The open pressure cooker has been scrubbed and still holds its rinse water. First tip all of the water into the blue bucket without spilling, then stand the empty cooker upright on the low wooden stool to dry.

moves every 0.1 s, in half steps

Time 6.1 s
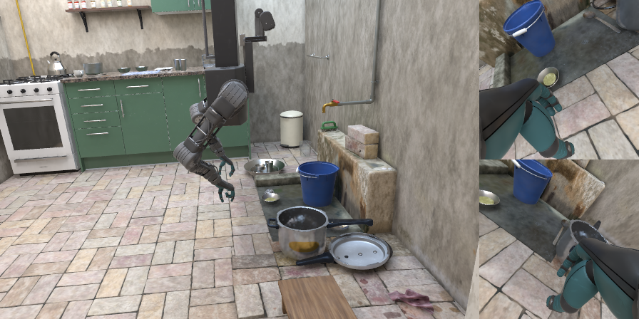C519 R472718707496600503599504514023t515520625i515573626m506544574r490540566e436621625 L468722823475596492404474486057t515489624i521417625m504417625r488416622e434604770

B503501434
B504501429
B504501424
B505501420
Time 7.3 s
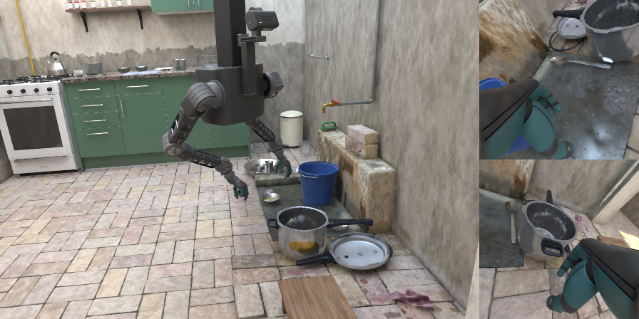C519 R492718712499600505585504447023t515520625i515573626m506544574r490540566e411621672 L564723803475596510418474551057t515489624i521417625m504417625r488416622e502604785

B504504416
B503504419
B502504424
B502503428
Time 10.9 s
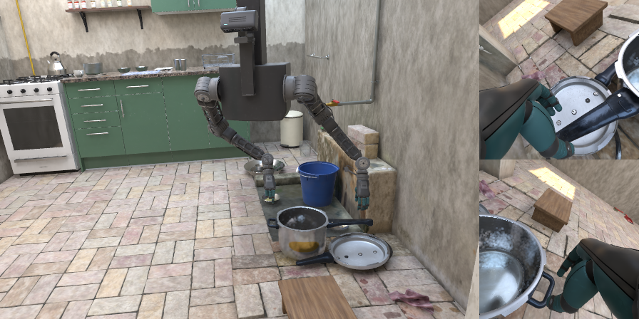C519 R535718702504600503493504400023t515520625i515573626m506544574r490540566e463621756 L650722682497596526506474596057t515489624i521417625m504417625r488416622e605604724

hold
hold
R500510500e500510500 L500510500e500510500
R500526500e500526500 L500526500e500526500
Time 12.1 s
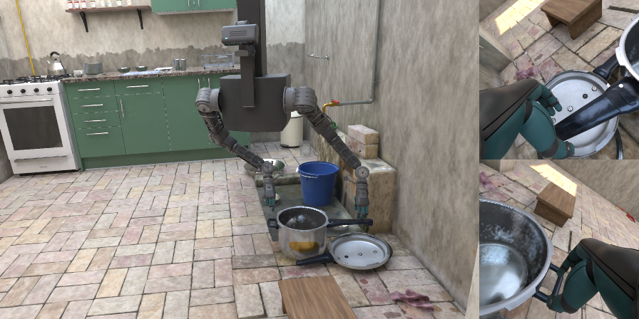C519 R535732703504600504493504400023t515520625i515573626m506544574r490540566e463634756 L650736682497596526506474596057t515489624i521417625m504417625r488416622e605617725

hold
hold
R499522499 L494524497500502500500
R496548498500502500500 L489548494500504500500
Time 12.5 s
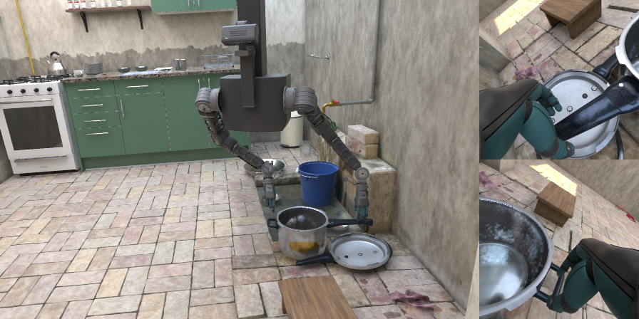C519 R535734703504600503493504400023t515520625i515573626m506544574r490540566e463635755 L649739682497596526507474596057t515489624i521417625m504417625r488416622e605618724

R492568497 L483570491500506500500
R490574496500504500500 L485576490500508500500
R494572497 L489574500
R500566500 L497562508
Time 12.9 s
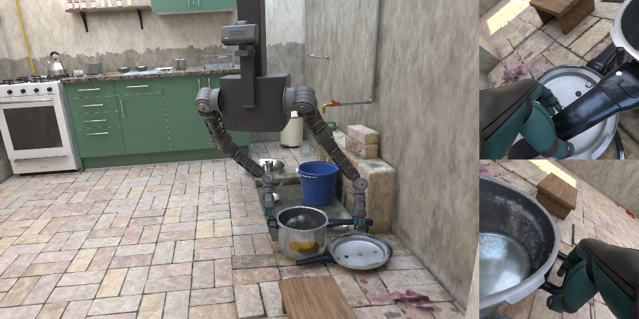C519 R533749702504600503491503400023t515520625i515573626m506544574r490540566e467640747 L647753681498597526511474596057t515489624i521417625m504417625r488416622e604629714

R503550503 L500548514
R504536504 L500534511
R503518503 L500518506
R499508501
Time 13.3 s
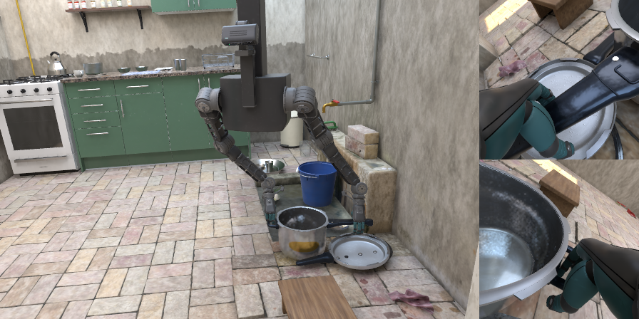C519 R534755702504600503491503400023t515520625i515573626m506544573r490540566e471643741 L647759682498597526511474596057t515489624i521417625m504417625r488416622e604634708

hold
Rt500507500i500494500 Lt500494500i500505500m500505500r500505500
hold
Ri500494500 Li500505500m500505500r500505500
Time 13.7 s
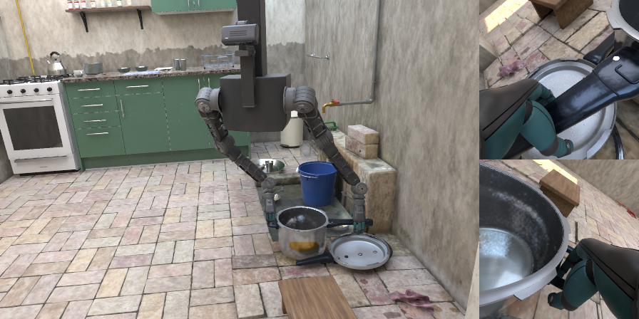C519 R534755702504600503491503400015t515526625i515568626m506543573r490540566e471643741 L647759682498597526511474596048t515484625i521421626m504421625r488420622e604634708

Rt500506500i500494500 Lt500496500i500505500m500505500r500505500
Rt500505500i500494500 Lt500496500i500505500m500505500r500505500
Rt500505500i500493500 Li500505500m500505500r500505500
Rt500505500i501493500 Lt500496500i500505500m500505500r500505500
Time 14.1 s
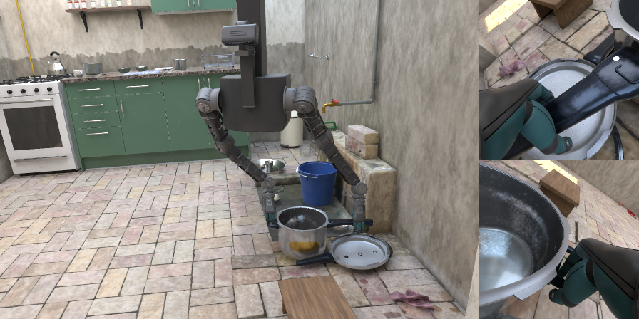C519 R534755702504600503491503400006t515532625i515561626m506543573r490540566e471643741 L647759682498597526511474596039t516480625i521427626m504427625r488426622e604634708

Rt500505500i501493500 Lt499496500i500506500m500505500r500505500
Rt500505500i501493500 Lt499496500i500506500m500505500r500505500
Rt500506500i501493500 Lt500501500i500506500m500505500r500505500
Rt500506498i501494498 Li500506500m500505500r500505500
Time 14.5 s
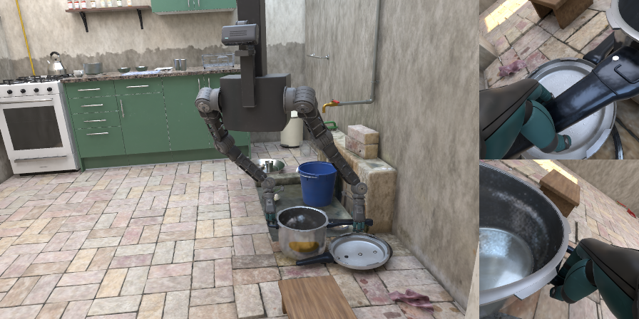C519 R534755702504600503491503400000t515535625i517553626m506544573r490540566e471643741 L647759683498597526511474596030t515478625i521434626m504433625r488432622e604634708

Rt502520492i503482491m500500498r500500498 Li500506500m500505500r500505500
Rt505535482i507469480m500500497r500500497 Li500506500m500505500r500505500
Rt507543473i508463470m500500497 Li500506500m500505500r500505500
Ri505468475m500500497r500500497 Li500506500m500505500r500505500
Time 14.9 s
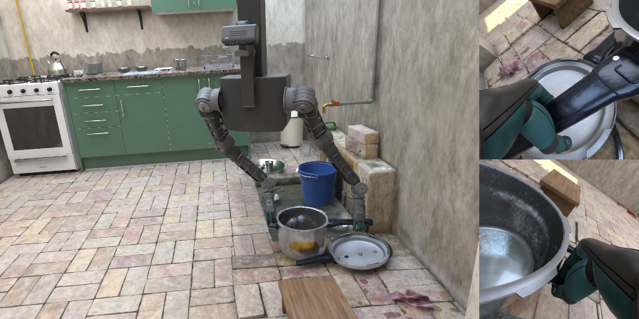C519 R535755702503600503491503400000t514539623i518546622m506544571r490541564e471643741 L647759683498597526511474596024t515480625i521441626m504439625r488439622e604634708

Rt508542474i507469477m500500497 Li500506500m500505500r500505500
Ri507470478m500500497r500500497 L497500500i500506500m500505500r500505500
Rt509542474i507469478m500500497 Li500506500m500505500r500505500
Rm500500497r500500497 Li500502499m500505500r500506500
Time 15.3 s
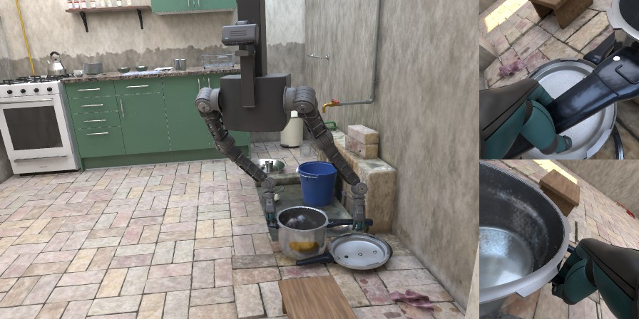C519 R534755702503600503491503400000t514539623i518546623m506545567r490541562e471643741 L647759683498596526511474596020t515481625i521446627m504445625r488445622e604634708

Ri507468477m500500497 Lm500505500r500505500
Rm500500497r500500497 Lt501478496i499512496m500503498r500507500
Rm500500497 Lt503461487i498519492m500507495
Rr499500497 Lt505453478i497527486m501509493
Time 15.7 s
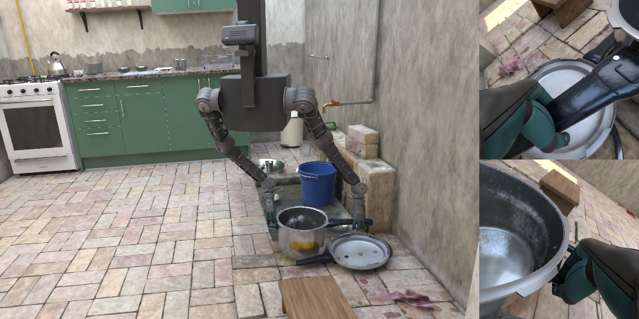C519 R534755702503600503491503400000t514539623i518547623m506545563r490541560e471643741 L647759683498596526511474596006t516471623i522448626m504452622r488452622e604634708

Lt505459481i497530483
Rr500501497 Lt504463483i497525486m500503498
Rt510542474 Lt504465484i498522488
Rr500501498
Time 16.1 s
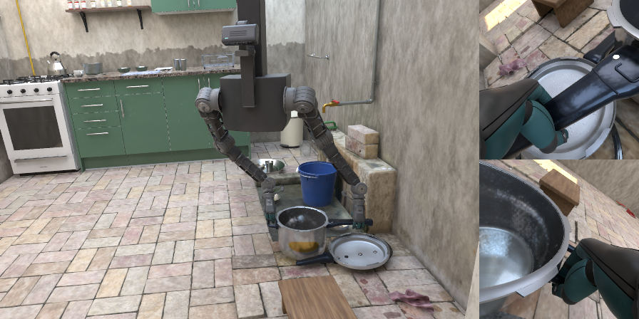C519 R534755703503600503491503400000t514539623i518547623m506545563r490542557e471643741 L647760683498596527510474596000t515469622i520453623m505457619r488453622e604634708

hold
hold
hold
L497494497
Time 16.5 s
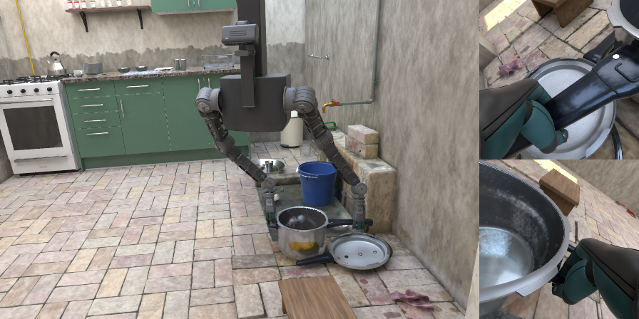C519 R534755702503600503491503400000t514539623i518547623m506545563r490543556e471643741 L647760683498596527510473596000t515468621i520453623m505457619r488453622e604634708

L496494496
hold
hold
hold
